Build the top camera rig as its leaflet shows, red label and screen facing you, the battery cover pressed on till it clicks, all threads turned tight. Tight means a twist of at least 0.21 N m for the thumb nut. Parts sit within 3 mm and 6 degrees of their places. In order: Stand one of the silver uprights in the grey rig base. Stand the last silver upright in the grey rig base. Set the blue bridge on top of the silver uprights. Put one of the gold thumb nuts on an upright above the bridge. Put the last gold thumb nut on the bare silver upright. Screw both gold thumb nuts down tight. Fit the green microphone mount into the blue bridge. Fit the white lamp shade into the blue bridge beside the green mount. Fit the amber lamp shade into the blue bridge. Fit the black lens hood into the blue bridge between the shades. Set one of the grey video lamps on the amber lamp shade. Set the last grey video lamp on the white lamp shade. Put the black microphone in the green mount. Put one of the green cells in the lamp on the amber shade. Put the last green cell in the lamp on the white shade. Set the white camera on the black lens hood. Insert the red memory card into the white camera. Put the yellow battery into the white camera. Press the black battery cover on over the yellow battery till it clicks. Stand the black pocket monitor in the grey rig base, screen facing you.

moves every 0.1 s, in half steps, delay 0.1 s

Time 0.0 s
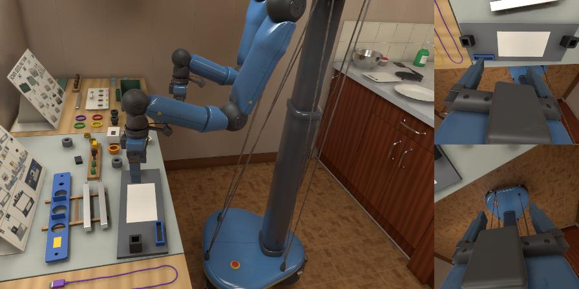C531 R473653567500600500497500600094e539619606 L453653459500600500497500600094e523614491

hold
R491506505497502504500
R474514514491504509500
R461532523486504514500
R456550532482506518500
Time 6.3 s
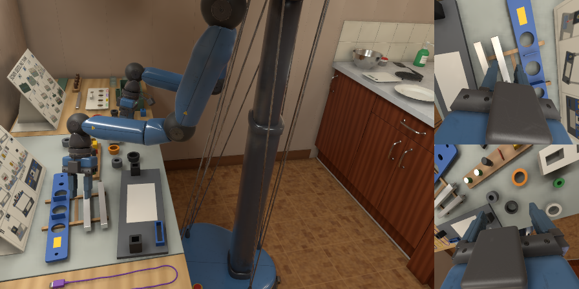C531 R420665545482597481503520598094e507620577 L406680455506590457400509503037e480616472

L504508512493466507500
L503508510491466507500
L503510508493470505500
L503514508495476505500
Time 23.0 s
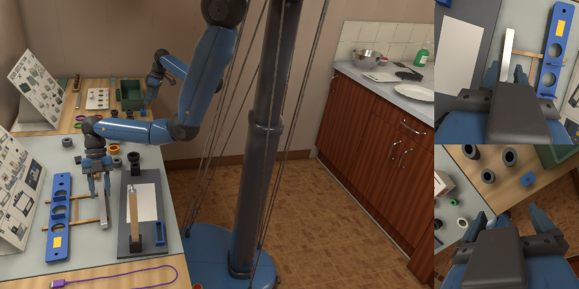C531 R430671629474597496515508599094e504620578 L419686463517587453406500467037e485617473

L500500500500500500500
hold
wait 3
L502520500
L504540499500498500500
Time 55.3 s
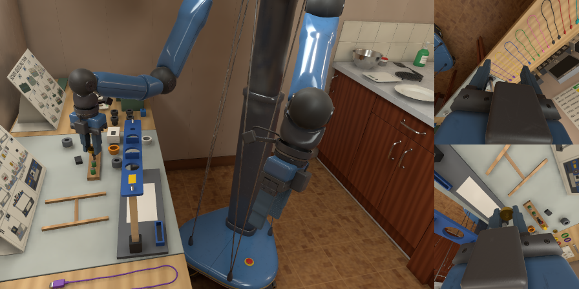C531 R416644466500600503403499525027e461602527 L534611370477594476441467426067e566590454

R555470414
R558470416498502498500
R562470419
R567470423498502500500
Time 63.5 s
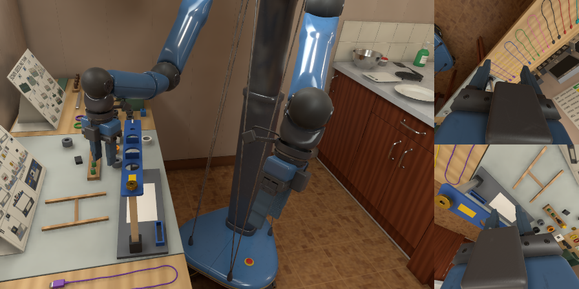C531 R428636448499600499408500539046e463598520 L534611370477594477441467426067e566590454

R447536592502510502500
R452536593502510502500
R456536595502512500500
R460538596502514500500
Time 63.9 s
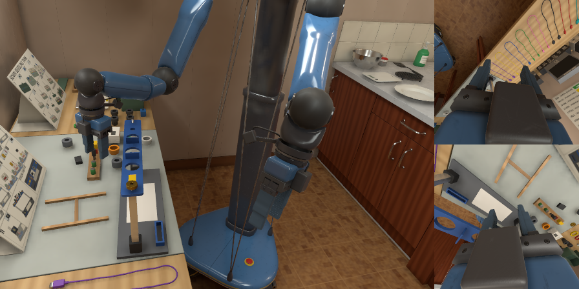C531 R419643466498600500411499545047e462605530 L534611370477594477441467426067e566590453

R462540596502514500500
R464540595502516500500
R462542594502518500500
R458544592502518498500
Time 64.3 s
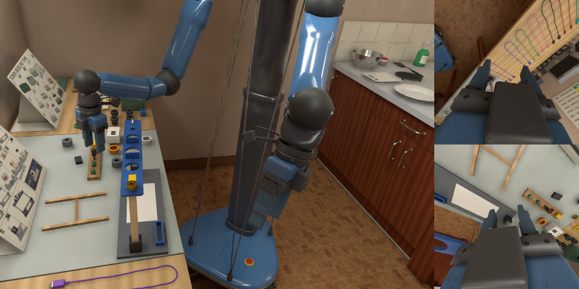C531 R409653490499600501418499557047e464612546 L534611370477594477441467426067e566590454

R451544589502518498500
R447544586502518500500
R442540584500518500500
R442538584500516500500
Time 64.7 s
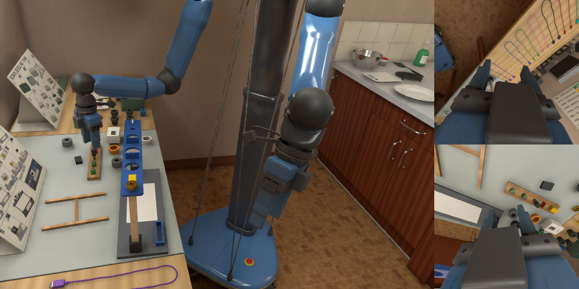C531 R397663509501600502426500567047e462613554 L534611370477594476441467426067e566590454

R442534584500512500500
R443532586500512500500
R443530590500512502500
R447528592500510502500
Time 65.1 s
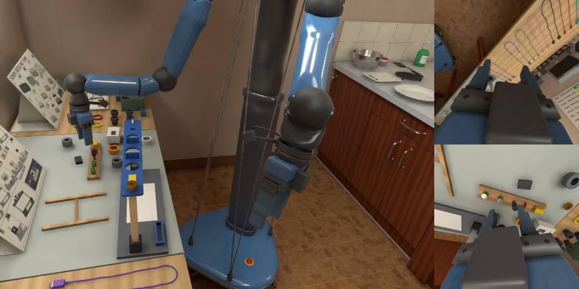C531 R385671528502600501433500575047e456612559 L534611370477594477441467426067e566590454

R452528593500508502500
R456528596500508502500
R460526598500508502500
R465528599500508502500
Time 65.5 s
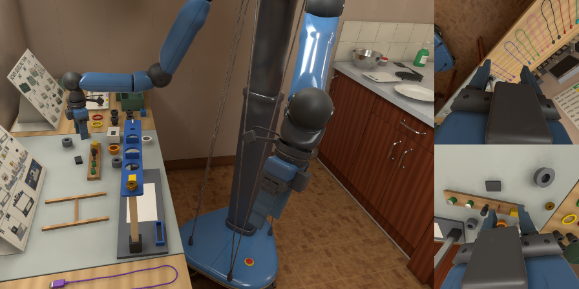C531 R374677549501600501439500579047e451611565 L534611370477594477441467426067e566590454

R471530601498508502500
R476530598500506502500
R483530587500506502500
R487530572
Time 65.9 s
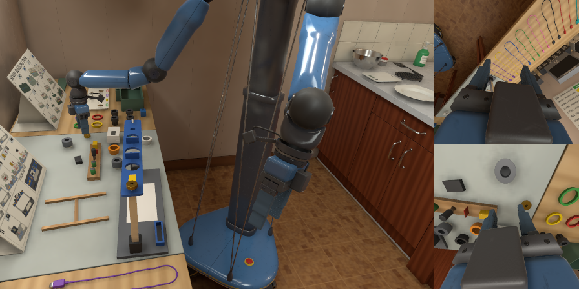C531 R368684571500600500443500582047e445608573 L534611370477594476441467426067e566590454

R492530549500504500500
R496526529
R500516512
R501504504
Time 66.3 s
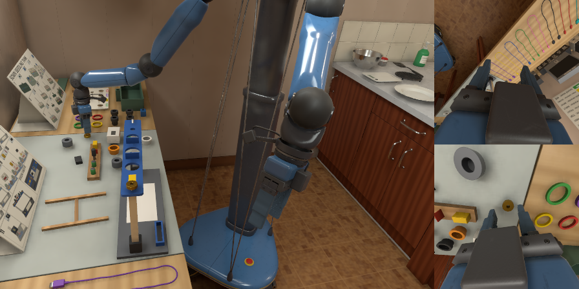C531 R366691580501600499445501584047e442606576 L534611370477594476441467426067e566590454

hold
hold
hold
hold
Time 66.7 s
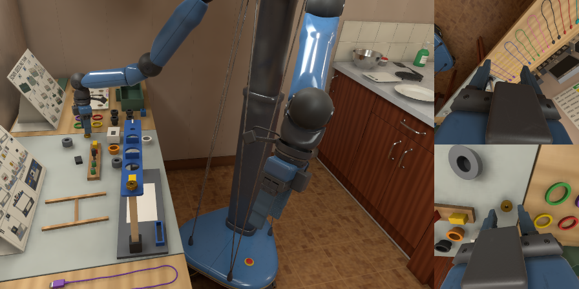C531 R366691580500600500445501583047e442606576 L534611370477594476441467426067e566590454

hold
R500518500
R500536498502500502500
R500538498
R498530500
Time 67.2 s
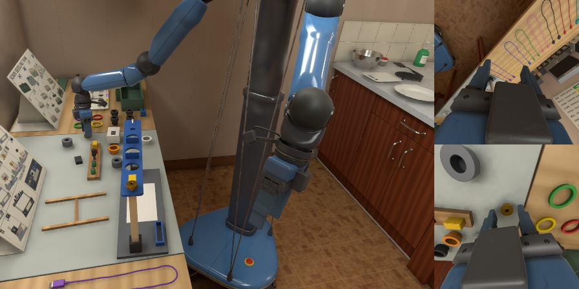C531 R366697580500600501445499583047e439604576 L534611370477594476441467426067e566590454

R500516500
R500504500
hold
R500500500500500500460
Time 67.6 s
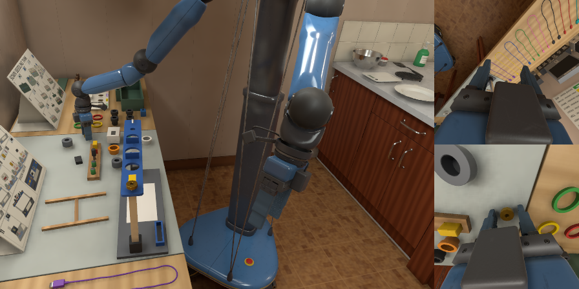C531 R366699580500600501445499583047e437603576 L534611370477594476441467426067e566590454

R500500500500500500460
R500498500500500500460
hold
R502500502500500500464
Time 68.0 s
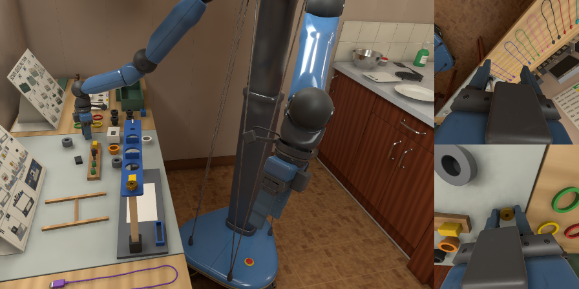C531 R366699580500600501445499583028e437603576 L534611370477594476441467426067e566590454

hold
hold
R500500500
hold
hold
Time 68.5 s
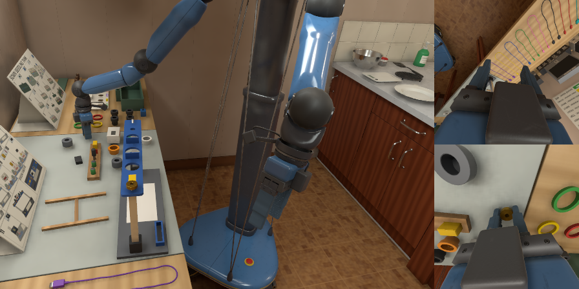C531 R366699580500600501445499583027e437603576 L534611370477594476441467426067e566590454

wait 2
R501474494500498500500
R504448483500498498500
R512444456499496496500
R521450427499494494500
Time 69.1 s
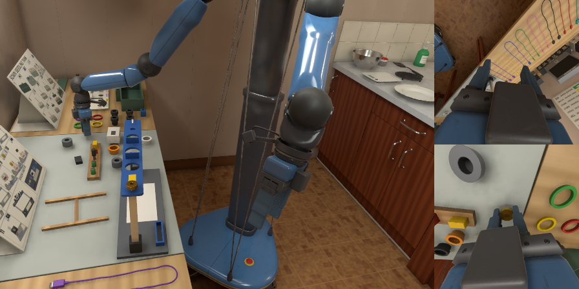C531 R367691576501600500444500583027e443607574 L533611370477594476441467426067e566590454

R528458408499492494500
R529466401499492494500
R534472403499494494500
R536474405499494494500
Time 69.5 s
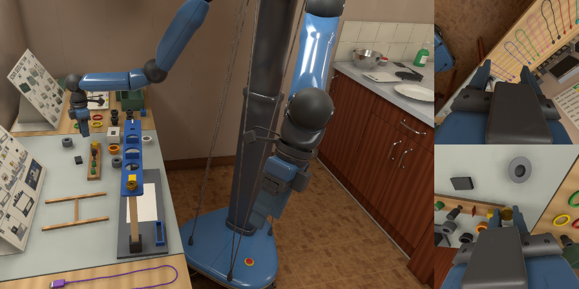C531 R374683555505600501439502579027e449610566 L534611370477594476441467426067e566590454

R540474406497494496500
R542472408497496496500
R547472409499496496500
R549470413500496498500
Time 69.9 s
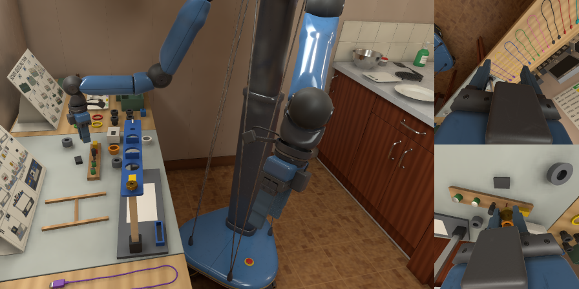C531 R383677534507600501436504577027e455612560 L534611370477594476441467426067e566590454

R551468415500496498500
R556468418500496498500
R560468422
R563466425500498498500
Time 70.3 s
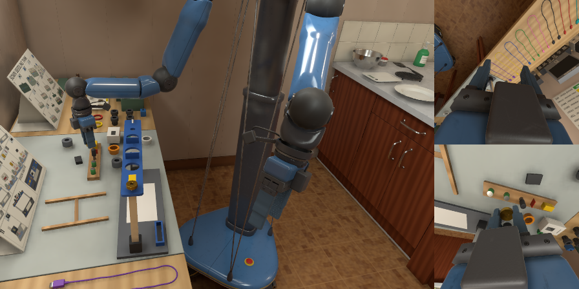C531 R394671518508600501434504575027e459613556 L534611370477594476441467426067e566590454

R564464431
R563466439498498500500
R552472453
R536480469
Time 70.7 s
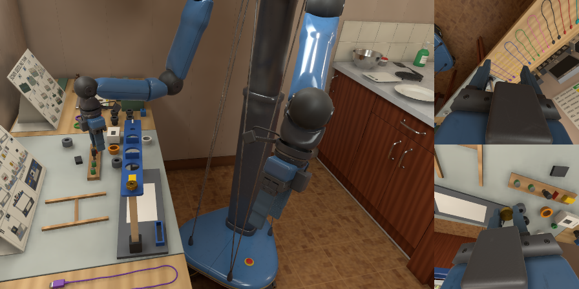C531 R409663503507600501433504574027e466614553 L534611370477594477441467426067e566590454

R518490486
hold
hold
hold
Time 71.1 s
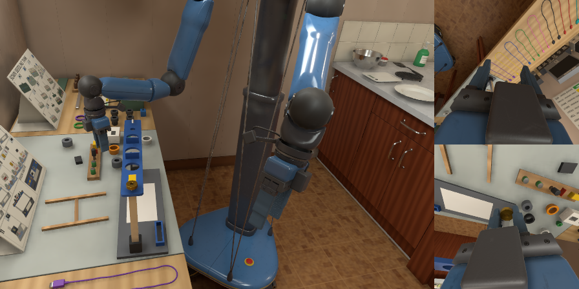C531 R411662501508600501433505574027e467615552 L534611370477594476441467426067e566590454

hold
R502498500 B499499494
B496498484
B493497473
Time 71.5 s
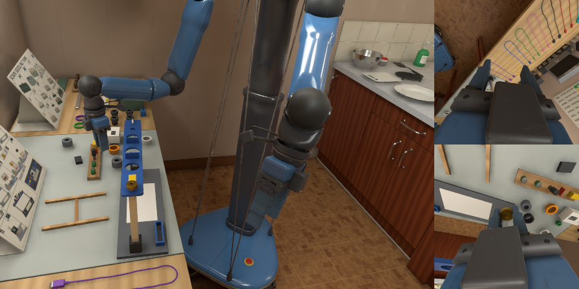C531 R410661504508600501435504576027e467615555 L530611371476594477440467427067e564590454

B491495462
B488494451
B486493443
B484492436
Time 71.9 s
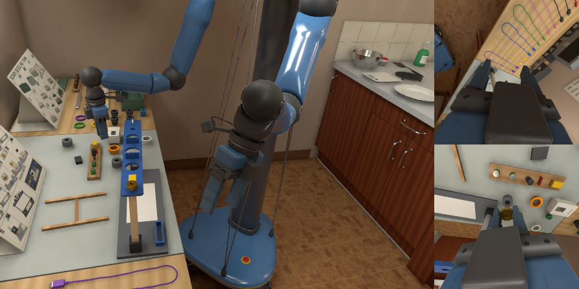C531 R403662530508600499447505584027e467615572 L503611381473594481430467437067e549590458

B483492430
B482492425
B481492423
B481491422
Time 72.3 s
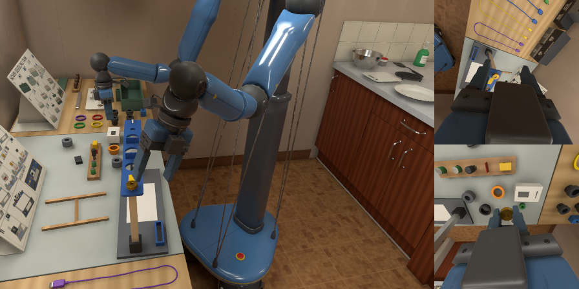C531 R401662572507600498467505594027e472615598 L464611404470594487418467454067e526590469

B482491424
B483491427
B483492432
B485493438
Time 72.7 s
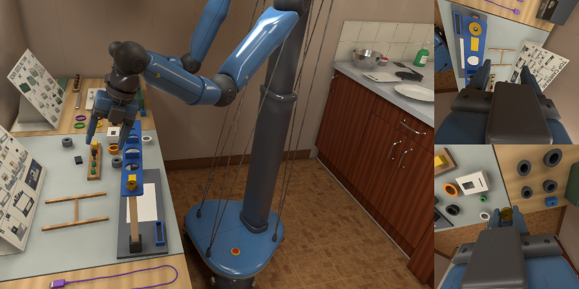C531 R407662613507600496489505599027e482615623 L432611436468594494409467473067e507590485

B487494446
R502498498 B489495455
B492496466
B495497477
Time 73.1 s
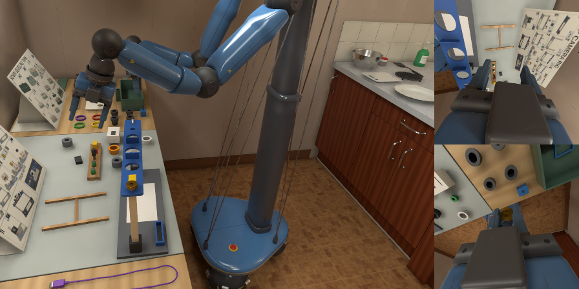C531 R417661638506600495503505600027e492615637 L416610459467594498407467486067e497590497

B497498488
hold
hold
hold
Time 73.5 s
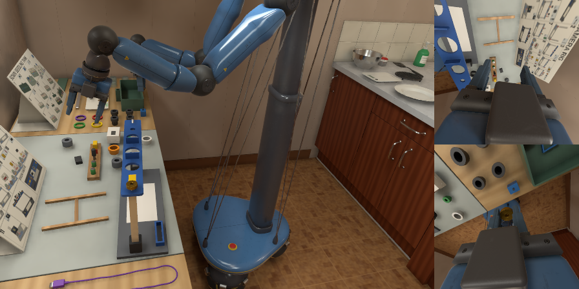C531 R418662641506600495505505600027e494615639 L413611462467594499406467488067e495590499

hold
hold
hold
hold
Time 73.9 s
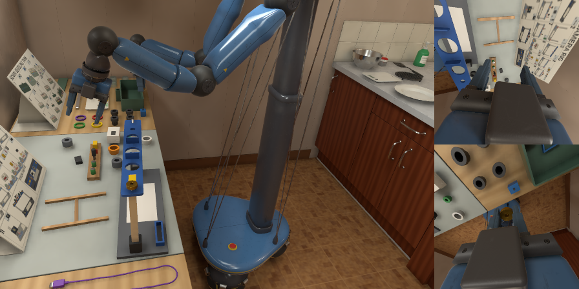C531 R418662641506600495505505600027e494615639 L414611462467594499406467488067e495590499

hold
hold
R503492461
R504486425500498500500
R506484406500496500500
